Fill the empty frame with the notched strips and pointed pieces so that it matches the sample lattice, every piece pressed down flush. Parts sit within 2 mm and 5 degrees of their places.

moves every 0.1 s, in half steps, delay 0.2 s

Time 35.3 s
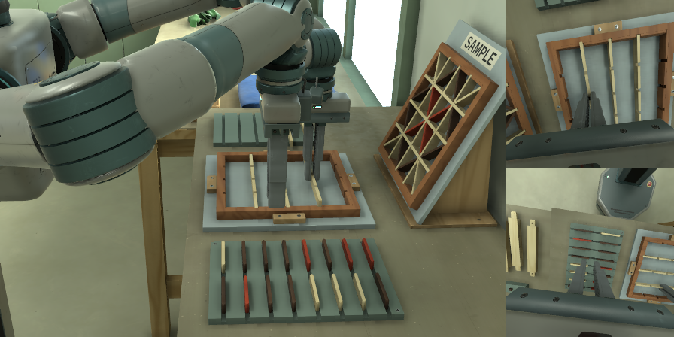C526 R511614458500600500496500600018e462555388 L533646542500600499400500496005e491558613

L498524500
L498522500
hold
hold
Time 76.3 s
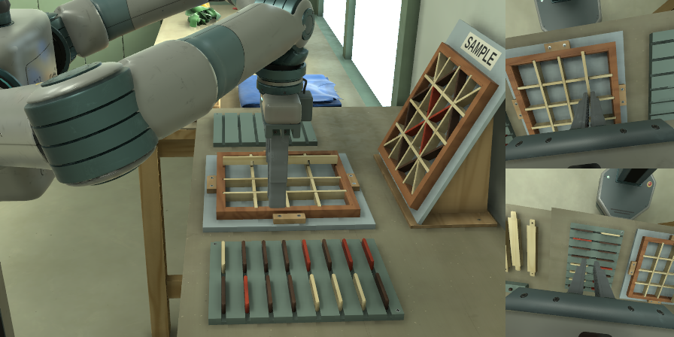C526 R511614458499600500496500600018e462555389 L513642556500600500496500600005e483559634

hold
L500500502500500498500
L500504502
L500508502
L498512502500500498500
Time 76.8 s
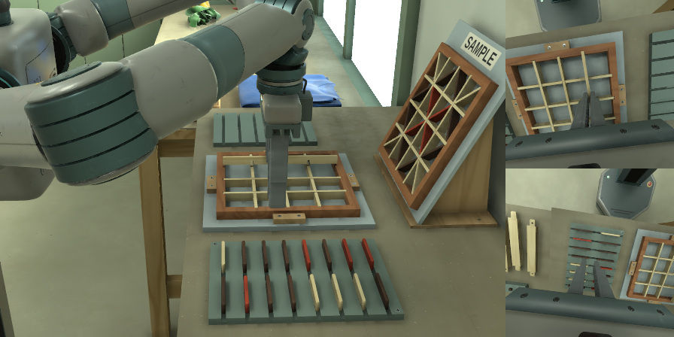C526 R511614458499600500496500600018e462554389 L513642556500600500496500600005e482558634

hold
L498504500
hold
hold
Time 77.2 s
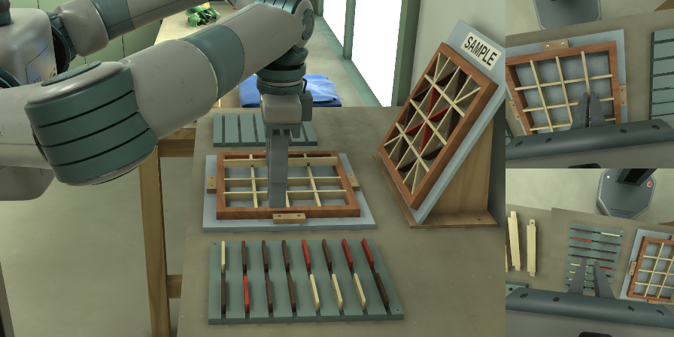C526 R511614458500600500496500600018e462554389 L513644556501600500496500600005e483559634

L490502500
L482502500
hold
L484502500499500504500
L490502500499500506500
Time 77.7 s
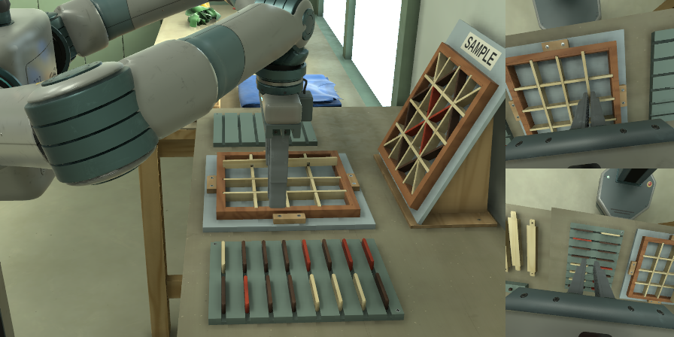C526 R511614458499600500496500600018e463554389 L512644556502600501496499600005e483559634

L496504501498500508500
L498510502
L498516500
L498524502
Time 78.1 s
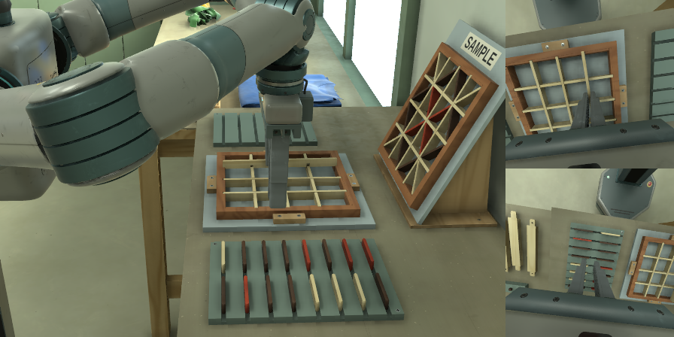C526 R511614458500600500496500600018e462554388 L512644556500600500496500600005e483559634

L498530502
L498532502
L496532501
L496526501
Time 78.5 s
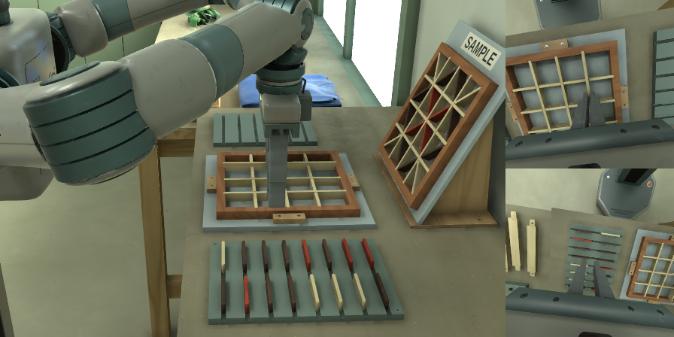C526 R511614458500600500496500600018e462554389 L513646556499600500496500600005e483561634

hold
L496526501
hold
hold
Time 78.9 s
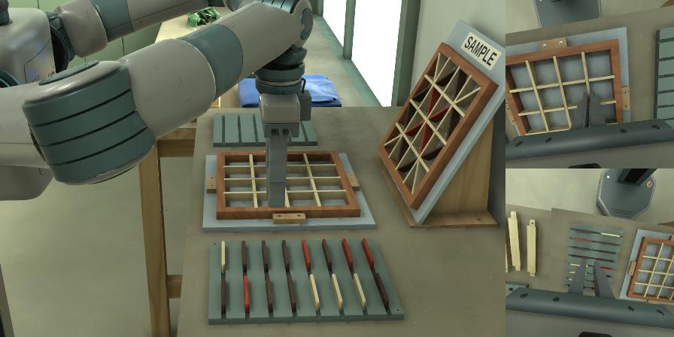C526 R510614458500600500496500600018e463555389 L513648556499600500496500600005e484562634

L496512501
L496502501500500502513
L496500501
hold
L498494502500500500500
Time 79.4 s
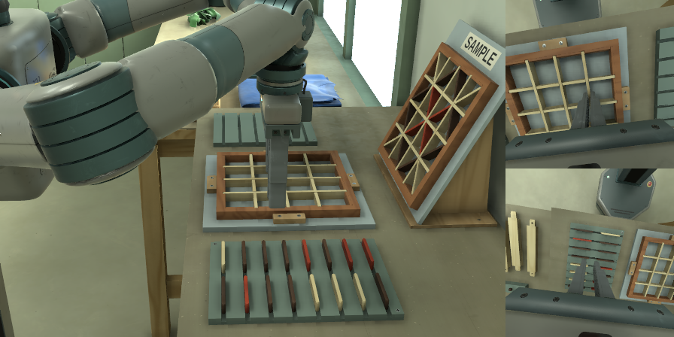C526 R511614458499600500496500600018e463555389 L513648556499600500496500600017e484562634

L498490502
R495500503500506498500 L498476502e497482497
R492506506500512500500 L498462502500500500512
R488510510500520500500 L498452510
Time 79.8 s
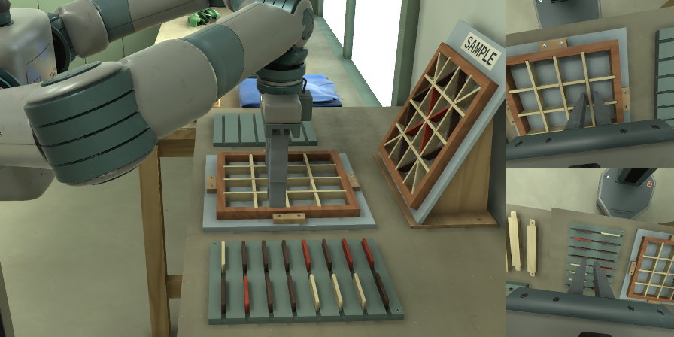C526 R511614458500600500497500600018e462554388 L512647556499600500496500600018e484561634

R483514511500528500500 L496452520
R480518514498536500500 L494456536
R478520516498542500500 L493460548
R478522518500544500500 L492464562
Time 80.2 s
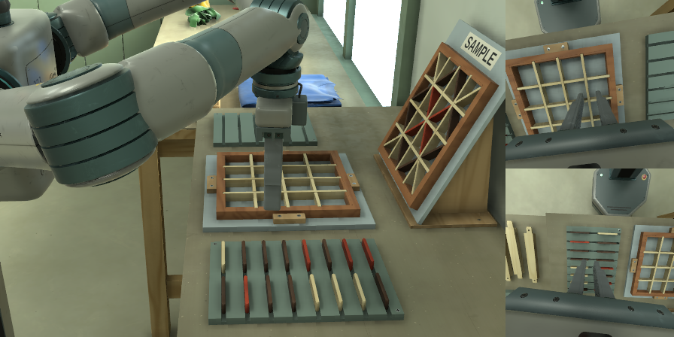C526 R508617459500600500512500599018e462555388 L512639559499600500496500600030e481557636

R478522518500544500500 L490466570
R478522518500544500500e503498505 L488470573e459490556
R478522518500544500500e505496505 L490470574
R478522518500546498500e505498505 L490472574500500498500
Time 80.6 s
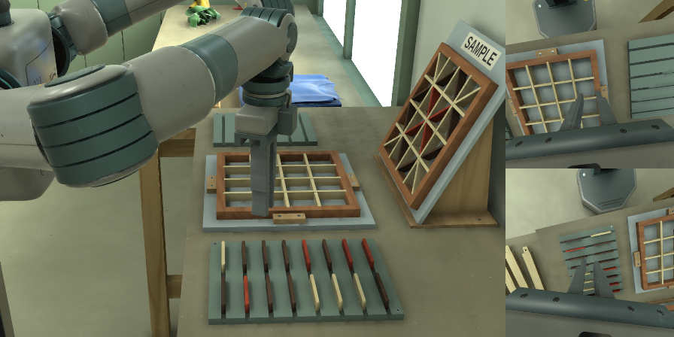C526 R505620462500600500535500594018e463555389 L511634568499600500496500600030e476556643

R476522517500546500500e505496505 L489472575
R476524517500546500500 L489472575
R476522517500544500500 L489472575
R478524518500544500500 L490472574
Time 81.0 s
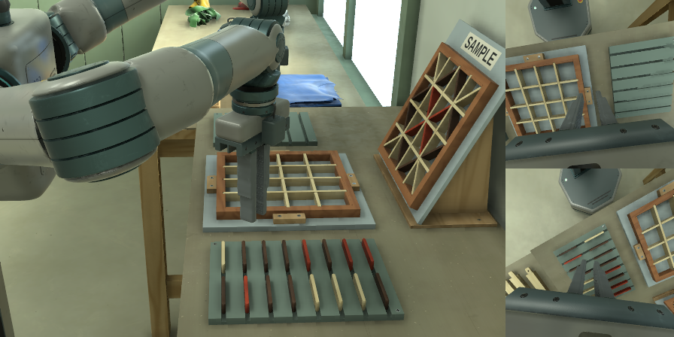C526 R502624465500600500559500581018e463554389 L510629581500600500496500600030e468554653

R478524516500544500500 L490472574
R478522516500546500500 L490472574
R476522515500546500500 L490472574
R476522515500544500500 L490472574e455502537
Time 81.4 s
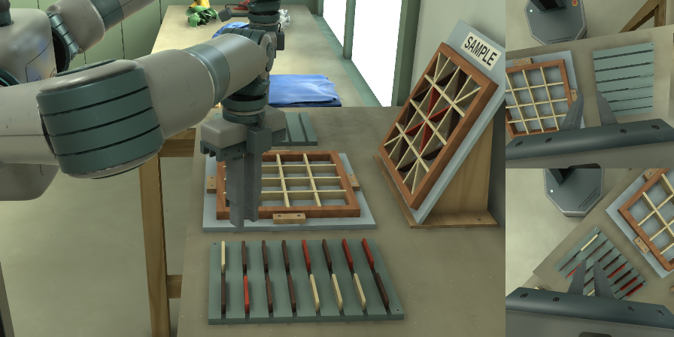C526 R498629468500600499578501562018e464554390 L508625594500600500496500600030e459555662

R476524517502544500500 L490472574e453500535
R478524518502544498500e508496510 L490472574
R478524516500544498500 L488472571
R478526514500542500500 L489474567
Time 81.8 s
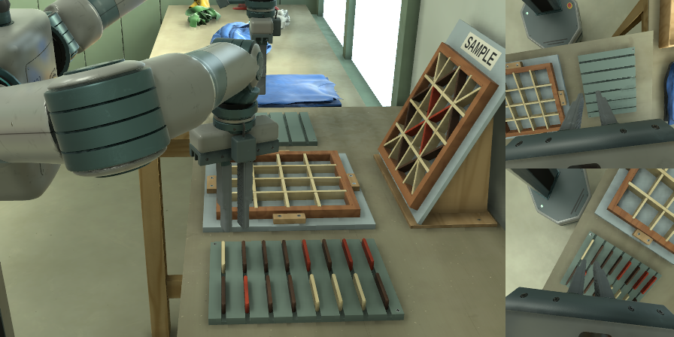C526 R494633471500600500592501539018e466554391 L507620607500600500496500600030e451556669

R481530512500538500500 L490476563
R483534511500532500500 L492480552
R488534508500526500500 L493482539
R488532506500518500500 L494488525
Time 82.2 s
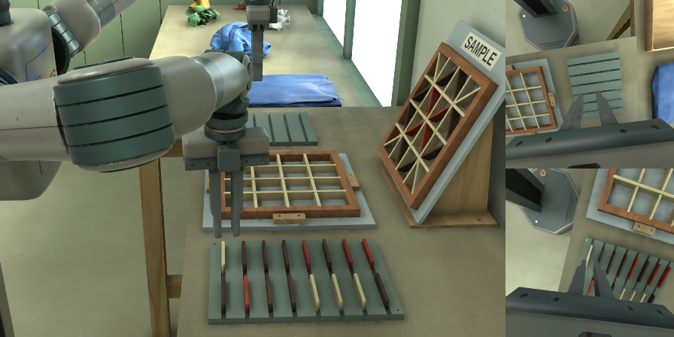C526 R491638473500600500599500515018e467554393 L505616618499600500496500600030e443557675

R493526503 L496492516
R496518501500504500500 L498496508
R498510500 L497496503500500498500
R498504500
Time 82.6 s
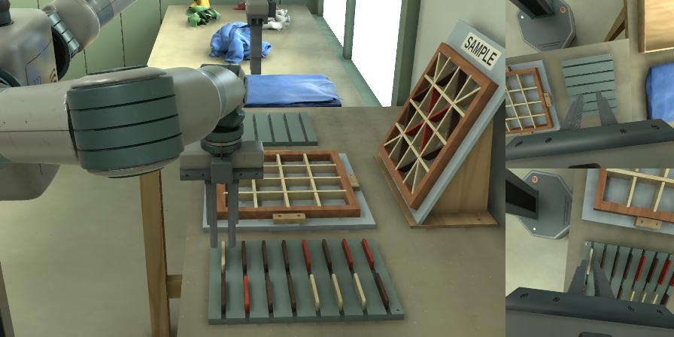C526 R490643474500600499600500505018e469556394 L504614623499600500496500600030e440558677

hold
hold
hold
hold
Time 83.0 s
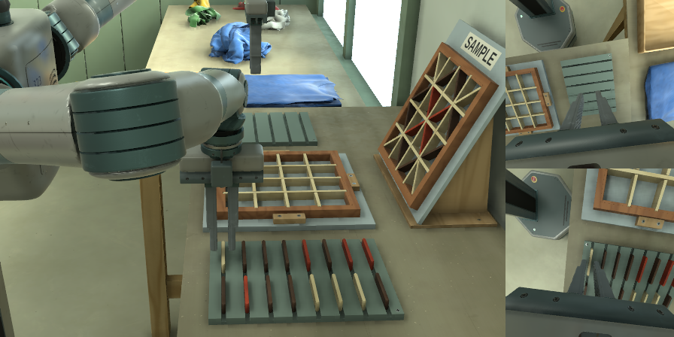C526 R490644474500600499600500504018e470557394 L504614623500600500496500600030e439558677

hold
L498498498
L499498496
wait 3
R498510500
R498522502502502500500
R498528502
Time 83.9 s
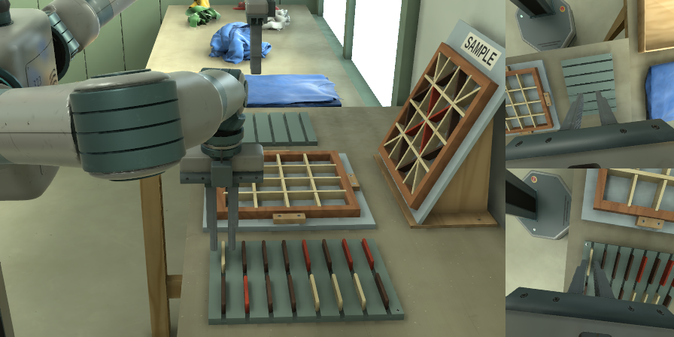C526 R490644474500600499600500504018e470557394 L504614623500600500496500600030e439558677

R498526500e506510501
R498516498500500498500
hold
hold
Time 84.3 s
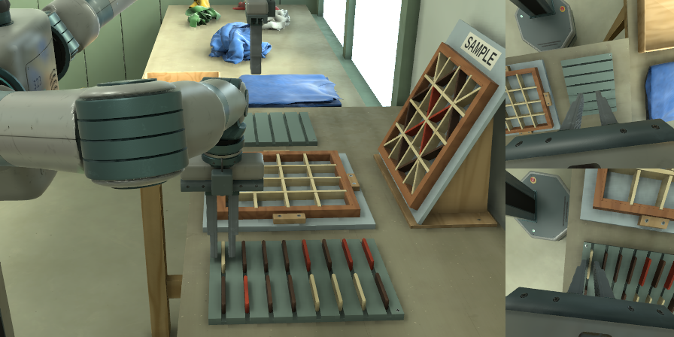C526 R490649474499600500600501503018e471560394 L505614623500600500496500600030e439558677

R498498500500500500482
hold
hold
hold
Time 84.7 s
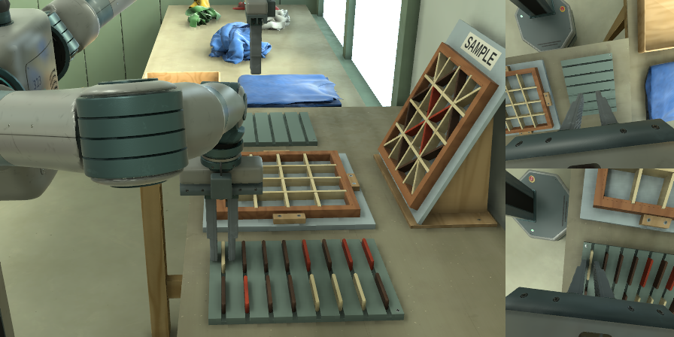C526 R490649474500600500600500504013e471559394 L504614623500600500496500600030e439558677

R498496500
R498478500
R498460502
R498450516500496500500
R500454535500492500500
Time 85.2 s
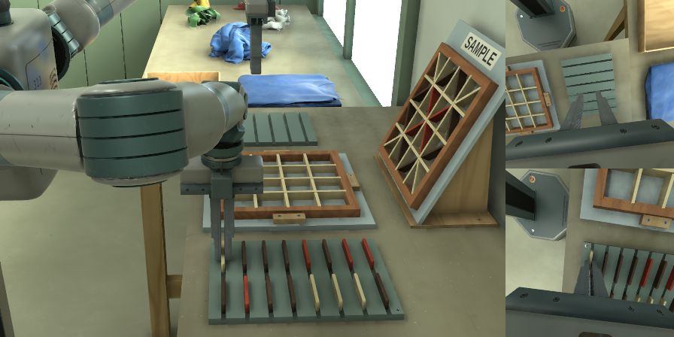C526 R490648474500600500600500504005e470558394 L505614623500600500496500600030e439558677

R502462562500484500500
R503472587500478500500e553468582
R504482608500472500500e565470603
R505488624500468500500e570476616
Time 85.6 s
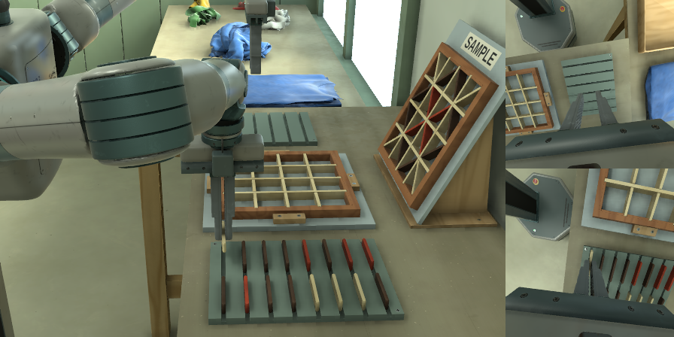C526 R490641480500600500600500508005e473554399 L504614623500600500496500600030e439558677

R503494632500466500500e570488624
R505498634502466500500e565494631
R505498634502466498500
R505498634502466498500
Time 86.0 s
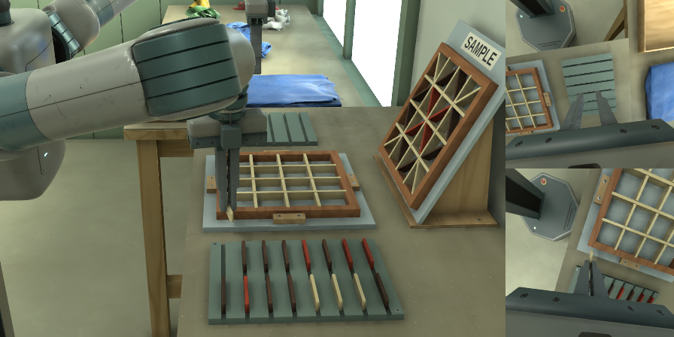C526 R491638500500600499597501526005e484550418 L505614623500600500496500600030e439558677

R505498634502464498500
R505498634502464498500
R507498635502464498500e526512631
R505500632502466500500e518512631
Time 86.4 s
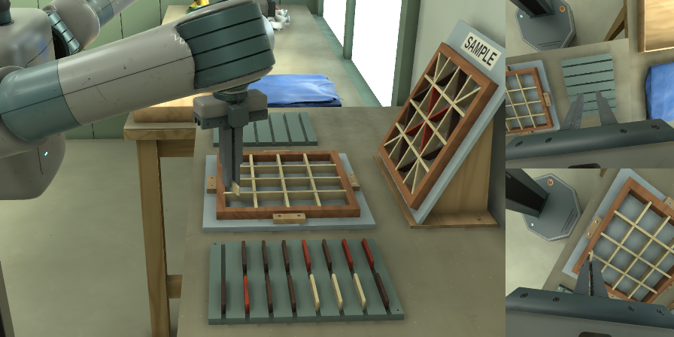C526 R492638523500600499589501545005e493550442 L504614623500600500496500600030e439558677

R505502624500468500500e512514622
R504506612500472498500
R504510593502476498500
R502512574502480498500
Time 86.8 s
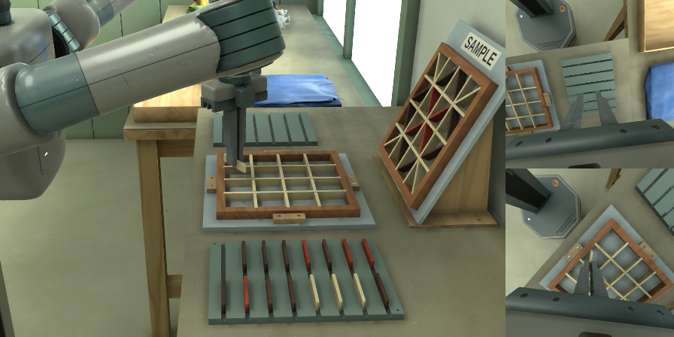C526 R493639547499600499578501563005e497551465 L504614623500600500496500600030e439558677

R501512549502486498500
R499512531
R499508514
R499506504
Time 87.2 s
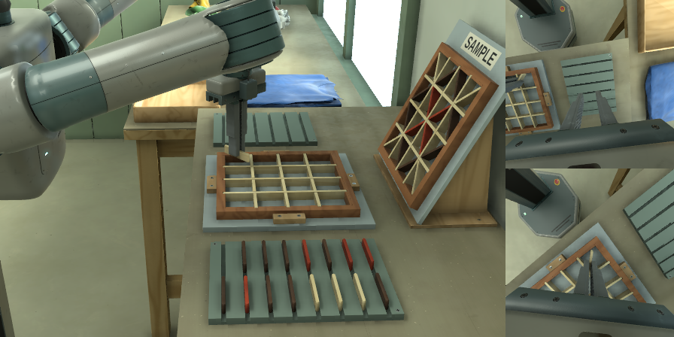C526 R494641561500600499569501572005e497555478 L505614623500600500496500600030e440558677

hold
hold
R498498498500498500500
hold
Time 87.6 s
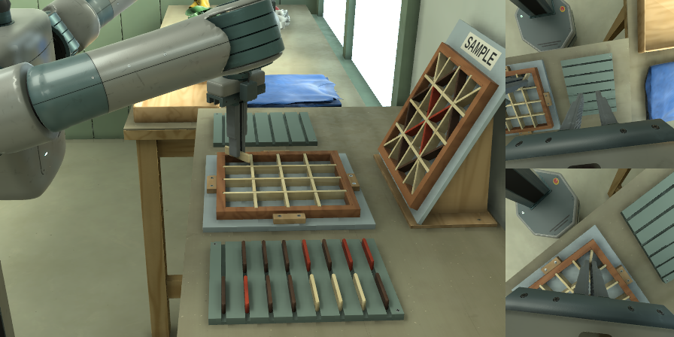C526 R494642563500600500568500573005e498556480 L504614623500600500496500600030e440558677

hold
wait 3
R499498496
hold
hold
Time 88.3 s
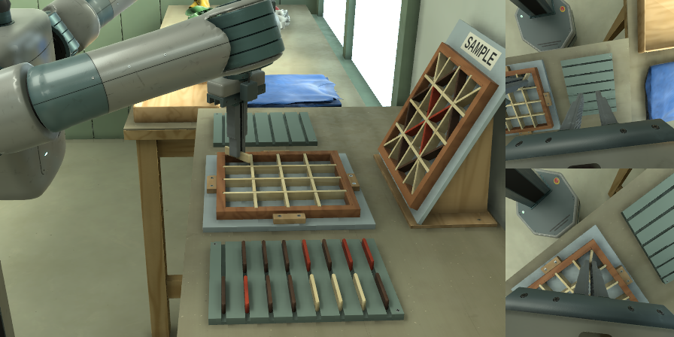C526 R494642563500600500568500574005e498556480 L504614623500600500496500600030e439558677

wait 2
R497500497
R497504497
R497510497
R498514498
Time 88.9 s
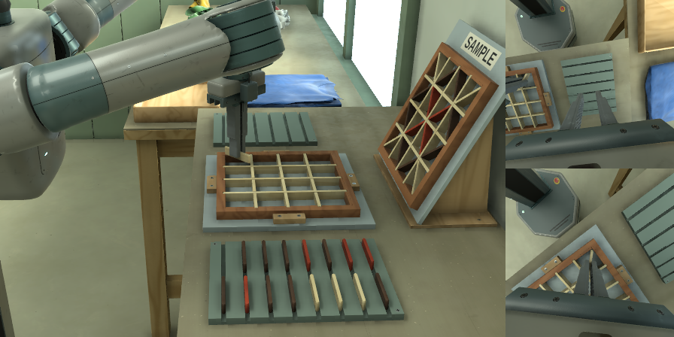C526 R494643563500600500568500574005e498556480 L504614623500600500496500600030e439558677

hold
hold
R497502497
hold
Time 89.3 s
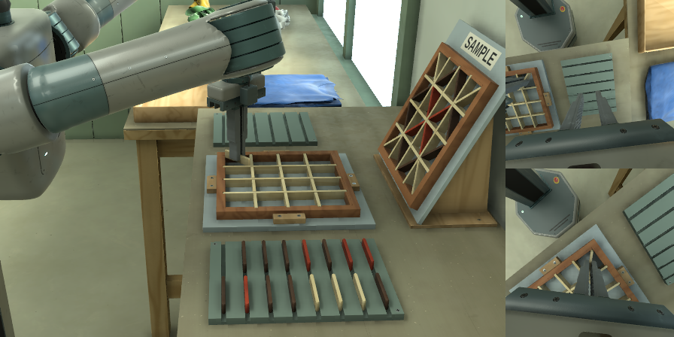C526 R494644563500600500568500574005e498557480 L504614623500600500496500600030e439558677

hold
R497510497
R497518497
R497524497
R497524497
R497524497
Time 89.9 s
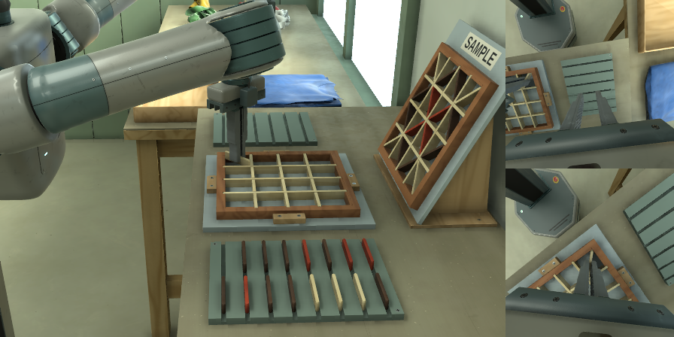C526 R494645563500600500568500574005e498558480 L504614623500600500496500600030e440558677

R497522497
R497520497
R497518497
hold
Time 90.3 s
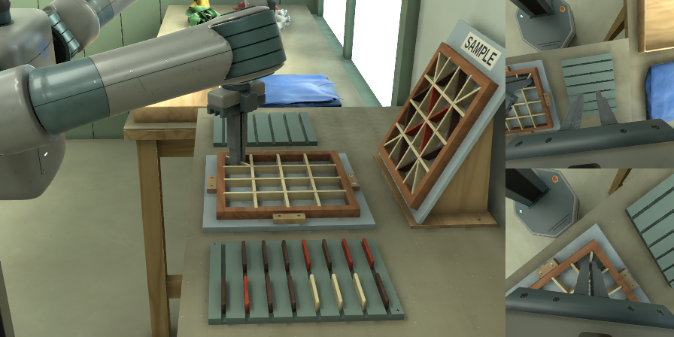C526 R494648563500600500568500574005e499560480 L504614623500600500496500600030e440558677

hold
R497508497
R497500497500500502513
hold
R497496497
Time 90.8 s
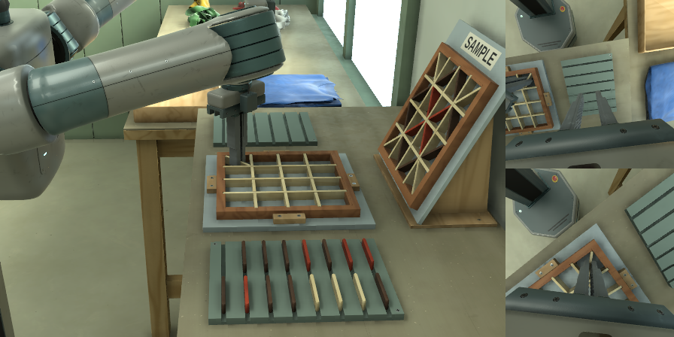C526 R494648563500600500568500574006e499560480 L504614623500600500496500600030e440558677

hold
R497492497
R498478498
R501462496500502500500
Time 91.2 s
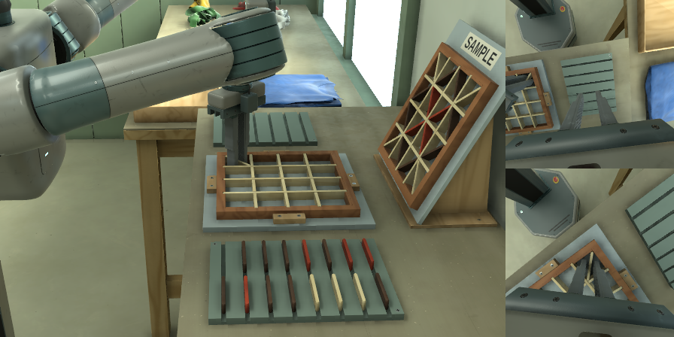C526 R494648563500600500568500574018e499560480 L505614623500600500496500600030e439558677

R500454482500506500500
R498458463500510500500
R500468436500516500500e495468439
R503476413500522500500e496472419
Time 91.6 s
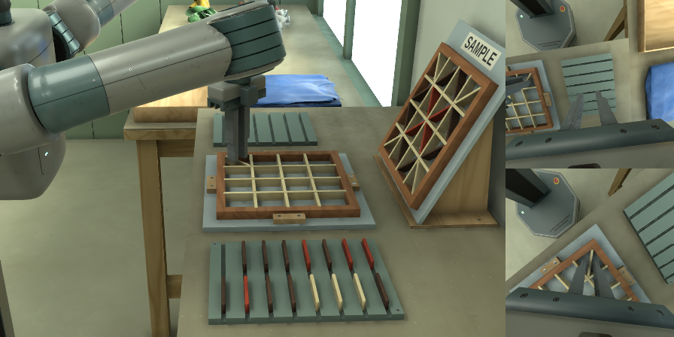C526 R494642561500600500569500572018e498556477 L504614623500600500496500600030e439558677

R504484390500528500500
R503490376500532500500
R504494366500534500500
R502498363500534500500
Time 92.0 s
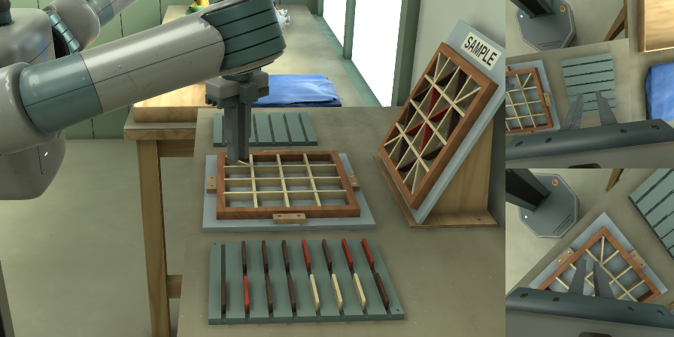C526 R495639546500600500578500562018e497551460 L504614623500600500496500600030e439558677

R502498363500534500500e471494373
R504498364498534500500e465494375
R504498364498534502500e458498376
R504498364498534502500e452506374
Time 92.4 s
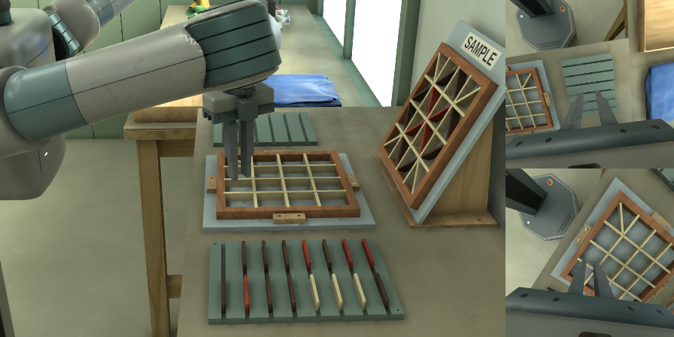C526 R496638526500600501588499547018e494551442 L504614623500600500496500600030e439558677

R504498364500534502500e444508375
R502500365500534500500
R502506373500532500500
R502510384498530500500
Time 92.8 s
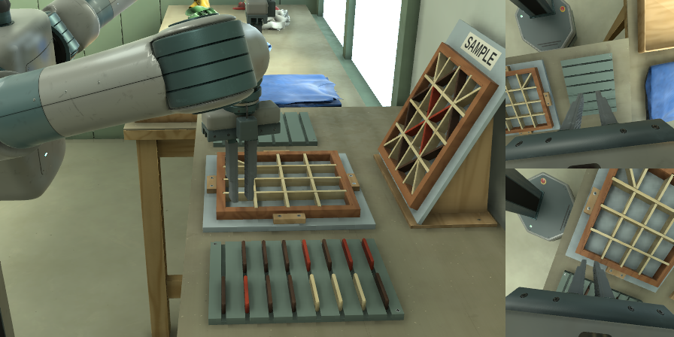C526 R497638502500600501596500528018e486551420 L504614623500600500496500600030e439558677

R503518404498524500500
R503522425498520500500
R499524449498514500500e477518466
R499520467e488512481
